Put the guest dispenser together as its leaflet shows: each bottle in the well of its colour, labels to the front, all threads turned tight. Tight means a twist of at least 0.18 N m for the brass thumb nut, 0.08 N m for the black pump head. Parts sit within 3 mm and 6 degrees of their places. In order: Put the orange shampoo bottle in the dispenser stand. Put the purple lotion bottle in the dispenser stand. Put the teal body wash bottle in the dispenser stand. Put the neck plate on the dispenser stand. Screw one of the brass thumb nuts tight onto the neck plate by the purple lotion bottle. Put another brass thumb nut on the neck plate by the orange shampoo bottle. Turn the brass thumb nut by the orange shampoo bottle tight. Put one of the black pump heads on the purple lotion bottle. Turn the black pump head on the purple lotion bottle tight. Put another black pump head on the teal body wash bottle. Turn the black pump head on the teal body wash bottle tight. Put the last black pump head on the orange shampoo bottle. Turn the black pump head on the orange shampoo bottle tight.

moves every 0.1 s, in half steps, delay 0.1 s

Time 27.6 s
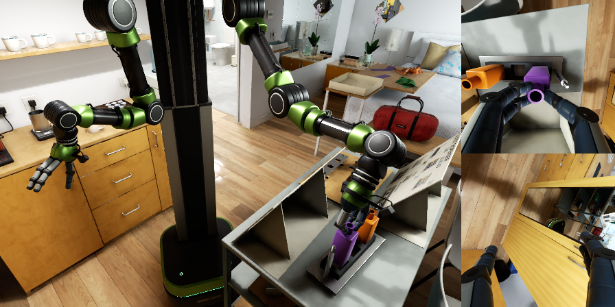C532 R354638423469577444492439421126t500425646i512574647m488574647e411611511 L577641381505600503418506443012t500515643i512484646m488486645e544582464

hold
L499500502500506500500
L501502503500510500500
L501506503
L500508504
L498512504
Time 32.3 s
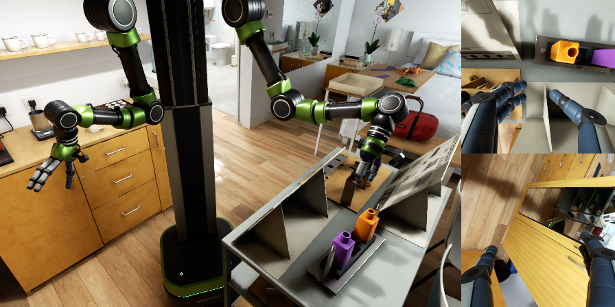C532 R354638423469577444492439421126t500425646i512574647m488574647e411611510 L609635434503600498427500431035t500527646i512474647m488474647e550598496

L596498660495470493500
L596498660498470492500
L594498659502470492500
L593500661504472493500
L592500660506474494500
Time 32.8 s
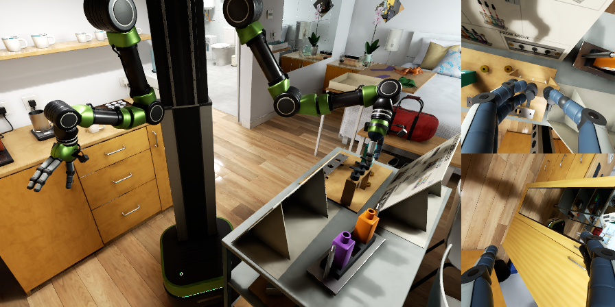C532 R354638423469577444492439421126t500425646i512574647m488574647e411611510 L628635465508600496443501418035t500527646i512474647m488474647e555599509

L593498661505478496500
L594500659505482498500
L594502659508486502500
L587508655509490505500
L575512649509494509500
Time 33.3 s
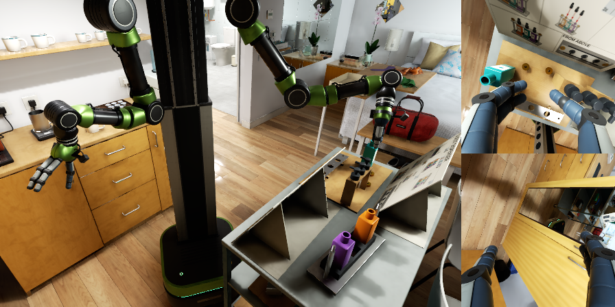C532 R354638423469577444492439421126t500425646i512574647m488574647e411611510 L648636496509600500455504411035t500527646i512474647m488474647e567591520

L552520623508500511500
L529522590504502509500
L512518554503504506500
hold
hold
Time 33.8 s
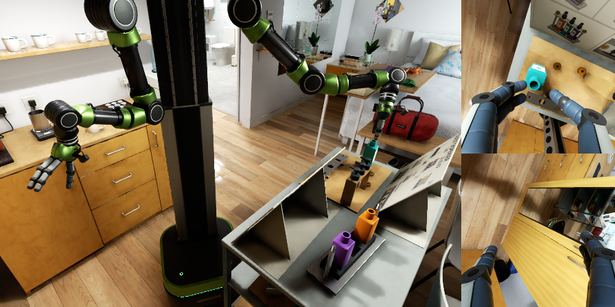C532 R354638423469577444492439421126t500425646i512574647m488574647e411611510 L657640517502600504455504411035t500527646i512474647m488474647e577582527

hold
hold
hold
hold
L496520503500498500500
L496542503t500495500i500505500m500504500
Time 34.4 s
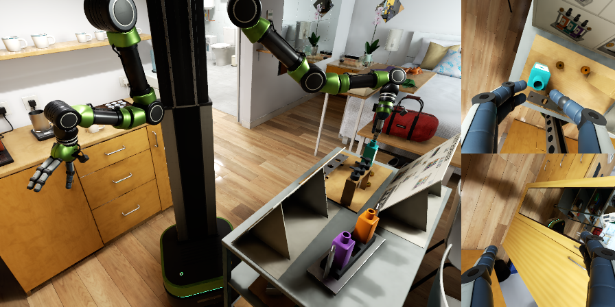C532 R354638423469577444492439421126t500425646i512574647m488574647e411611510 L657641517502600504454505411035t500527646i512474647m488474647e577582527

L496558503t500488500i500511500m500511500
L496560503t500493498i500506499m500506499
L498544504t500497500i500503500m500502500
Lt500498499i500502499m500502499
L497508501t500488496i500510497m500509497
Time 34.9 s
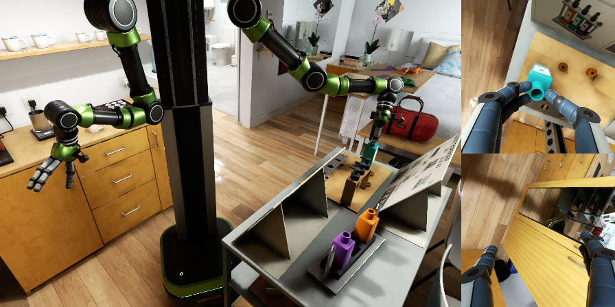C532 R354638423469577444492439421126t500425646i512574647m488574647e411611510 L657650517502600505455505411020t500519645i512482646m488481646e578581527

Lt500498500i500503500m500503500
Lt500499500i500501500
Lt500490496i500509497m500508498
Lt500479490i500517493m500516494
Lt500478489i500518492m500517493
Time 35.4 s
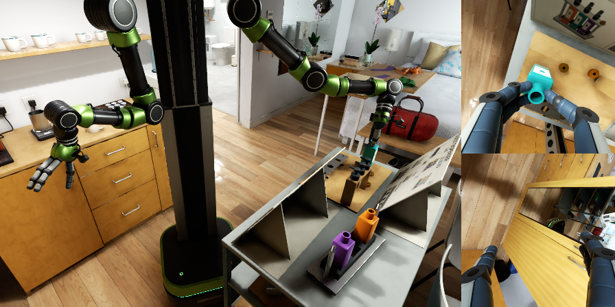C532 R354638423469577444492439421126t500425646i512574647m488574647e411611510 L657652517502600505455505411016t500516645i512483646m488484646e578580527

Lt500480490i500518493
Lt500481491
Lt500482492i500517493
Lm500515494
L496492503
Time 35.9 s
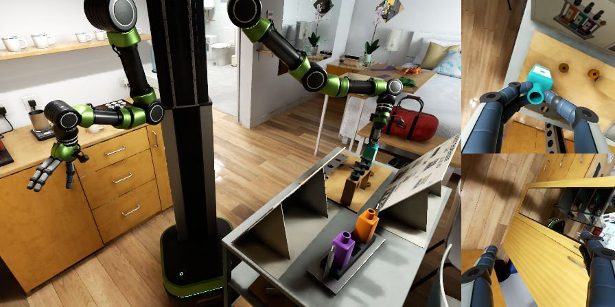C532 R354638423469577444492439421126t500425646i512574647m488574647e411611510 L657652517502600505455505411013t500514644i512484646m488484646e578581527

L496470503499504497500
L499442502500508496500
L509414500499510488500
L523394499500510479500
L536374496496508464500
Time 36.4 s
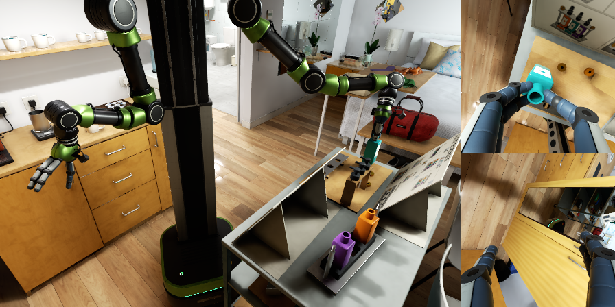C532 R354638423469577444492439421126t500425646i512574647m488574647e411611510 L659641517508600504451507413013t500514644i512484646m488484646e576583527

L541356490495504450500
L529346479490504438500
L510344469486504433500
L492356455483508434500
L481370442484512437500
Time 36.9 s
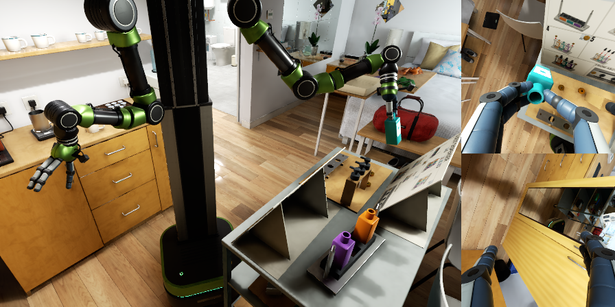C532 R354638423469577444492439421126t500425646i512574647m488574647e411611510 L665612513545589497454520414013t500514644i512484646m488484646e568591526

L466388419489526440500
L450404394499542443500
L434428372517560443500
L427452361534570441500
L425474365553574440500
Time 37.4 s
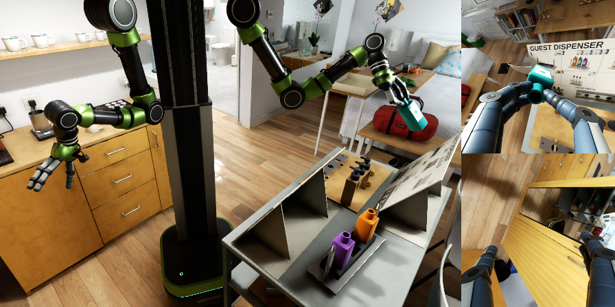C532 R354638423469577444492439421126t500425646i512574647m488574647e411611510 L657594491573565480443543430013t500514644i512484646m488484646e556599520

L428488371564576439500
L432496377574576442500
L432498380579576445500
L432500377582578448500t500483493m500516493
L431500375583578454500
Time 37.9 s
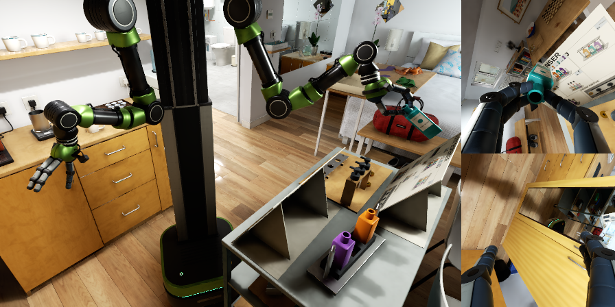C532 R354638423469577444492439421126t500425646i512574647m488574647e411611510 L644592466582547466448585494013t500514644i512484646m488484646e544604510

L430498372586578457500
L428498371589578461500
L429498374591576465500
L429498378594576468500
L426496379594574473500
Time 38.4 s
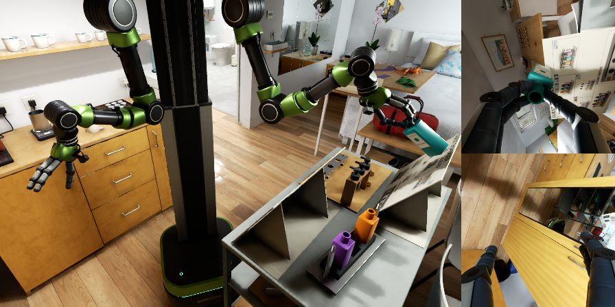C532 R354638423469577444492439421126t500425646i512574647m488574647e411611510 L630592440573551454488575565013t500515644i512484646m488485646e539603497

L424494375595576478500
L419492366590576484500
L415496357583574492500
L413508352567570502500
L417524354552562512500
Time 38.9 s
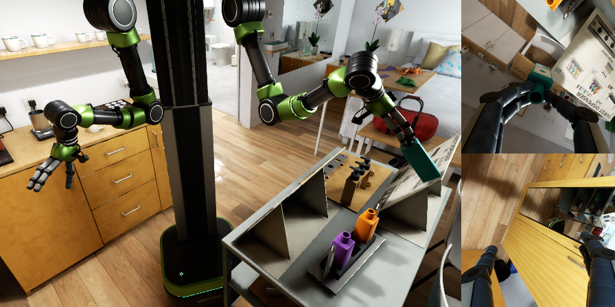C532 R354638423469577444492439421126t500425646i512574647m488574647e411611510 L615593412555572457536526590013t500515644i512484646m488485646e538596479

L424546375540548523500
L433564401534534534500
L442586422534522543500
L448604436536516547500
L448626461540512548500
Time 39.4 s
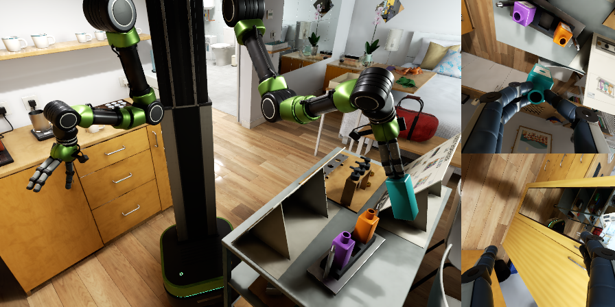C532 R353638423469577444492439421126t500425646i512574647m488574647e411611511 L601607391526591469553513584013t500515644i512484646m488485646e539585465

L448638488543510548500
L450636517540508539500
L458622532533508531500
L470604531524510519500
L483586523514512512500
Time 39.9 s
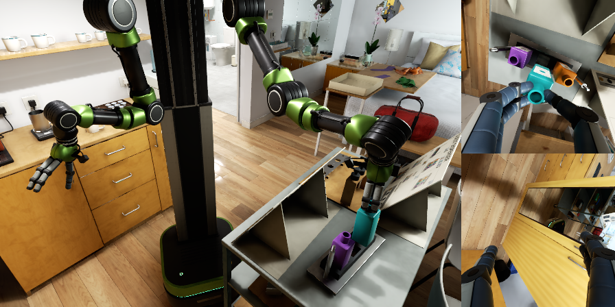C532 R354638423469577444492439421126t500425646i512574647m488574647e411611511 L592633393500600493556506583013t500515644i512484646m488485646e541578459

L491556513506510506500
hold
L498510504500504500500
hold
hold
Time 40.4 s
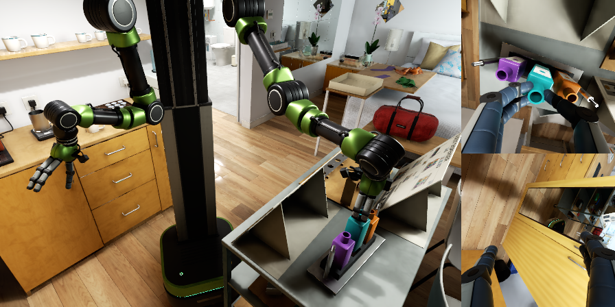C532 R354638423469577444492439421126t500425646i512574647m488574647e411611511 L591641394497600496560505580013t500515644i512484646m488485646e541578458

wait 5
L499498502
L500498500500496500500
L498502499500492500500
L498506499500492500500
L499508502500494500500
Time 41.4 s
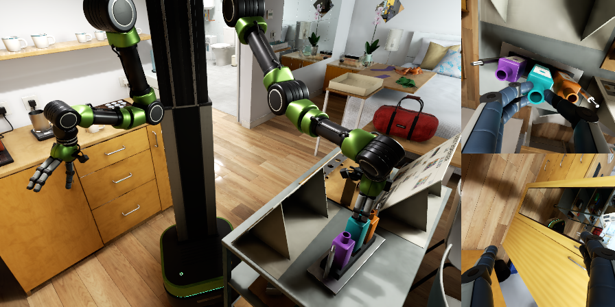C532 R354638423469577444492439421126t500425646i512574647m488574647e411611511 L591641394498600496558504581013t500515644i512484646m488485646e542576458

L499510502
L499512502
L499514502
L499514502
L498514504
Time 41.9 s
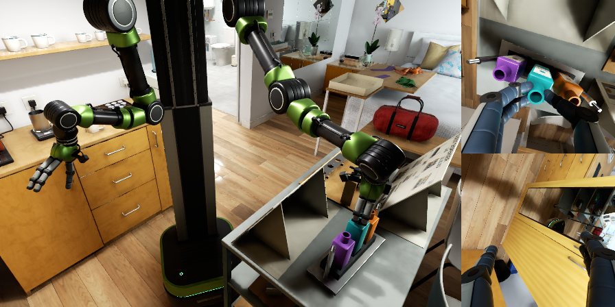C532 R354638423469577444492439421126t500425646i512574647m488574647e411611511 L591644393498600496556504582013t500515644i512484646m488485646e542575457

L498512504
L498512504
L499512502
L499512502t500484493
L499514502
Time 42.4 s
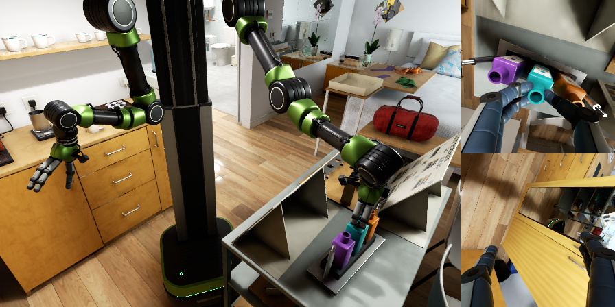C532 R354638423469577444492439421126t500425646i512574647m488574647e411611511 L591647393498600496557504582013t500515644i512484646m488485646e543574456

L499512502
L498514504
L498510504
hold
hold
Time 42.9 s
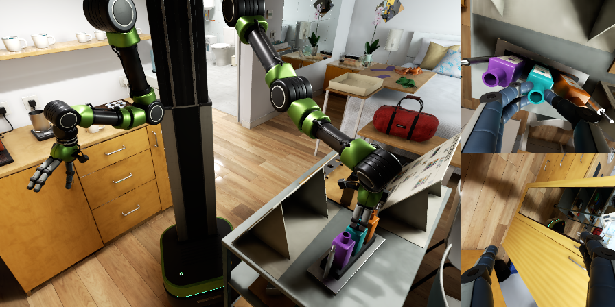C532 R354638423469577444492439421126t500425646i512574647m488574647e411611511 L591650393498600496556504582013t500515644i512484646m488485645e543573456

hold
Lt500484494m500515494
Lt500492497i500508497m500507497
Lt500501500i500499500m500499500
Lt500501500i500498500m500498500
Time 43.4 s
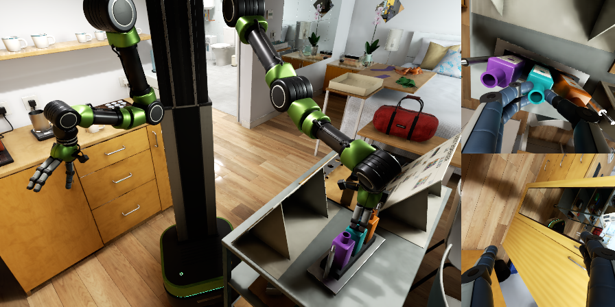C532 R354638423469577444492439421126t500425646i512574647m488574647e411611511 L591650393498600496556504582016t500517644i512483646m488484646e543573456

Lt500502500i500497500m500497500
Lt500503500i500497500m500497500
Li500497500
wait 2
Lt500501500i500499500m500499500
Lt500503500i500499500m500498500
Lt500503501
Li500499501m500498501
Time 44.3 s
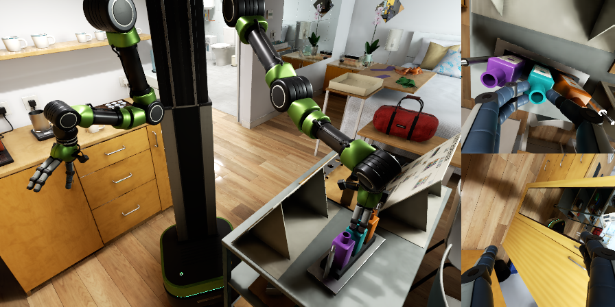C532 R354638423469577444492439421126t500425646i512574647m488574647e411611511 L591650393498600496556504582027t500522645i512479646m488479646e543573456

L498496504t500502501
Li500499500
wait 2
L498468504500506500500t500504500i500496500m500496500
L498434504501512498500t500512500i500488500m500488500
L496392507501530498500t500515500i500485500m500485500
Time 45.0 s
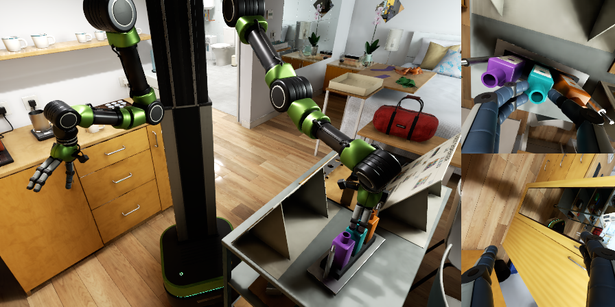C532 R354638423469577444492439421126t500425646i512574647m488574647e411611511 L591648393498600496558504582033t500526646i512476647m488476647e542575457

L492364511502546496500
L483352523502560496500
L472356535502566496500
L461372552502570496500
L451388567504572497500
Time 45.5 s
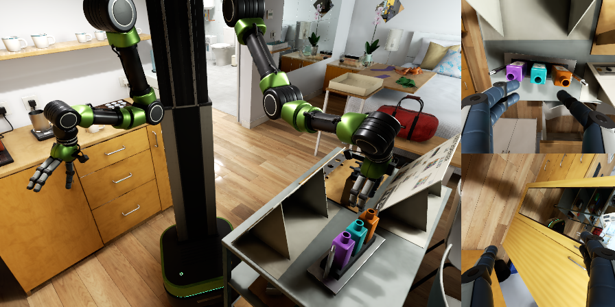C532 R354638423469577444492439421126t500425646i512574647m488574647e411611511 L589622396499600497582503558059t500539646i512462646m488463647e537586464

L440410583504574497500
L428428597504574497500
L413450617504576497500
L402468634504578497500
L393488645503580499500
